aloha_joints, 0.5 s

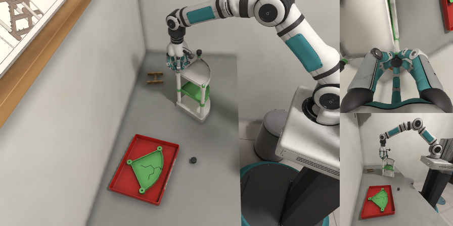R joints 6 44 74 0 62 -19, 706 -72 293, 0 0 -100, 97 22 0, 24, tips 0 -20 146, 19 -7 146, 12 17 146, -12 16 147, -18 -6 146. Torso joints 706. Base. Camera 233 787 1110, 34 -54 -77, -88 -48 -5
[0.113, 0.764, 1.293, 0.001, 1.084, -0.339, 0.15, 0.000, -0.020, 0.146, 0.019, -0.007, 0.146, 0.012, 0.017, 0.146, -0.012, 0.016, 0.147, -0.018, -0.006, 0.146, 0.706, 0.000, 0.000, 0.000]

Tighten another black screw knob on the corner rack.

[0.111, 0.763, 1.293, -0.003, 1.084, 0.703, 0.06, 0.000, -0.011, 0.141, 0.007, -0.001, 0.140, 0.005, 0.006, 0.140, -0.003, 0.003, 0.139, -0.006, -0.002, 0.139, 0.706, 0.000, 0.000, 0.000]
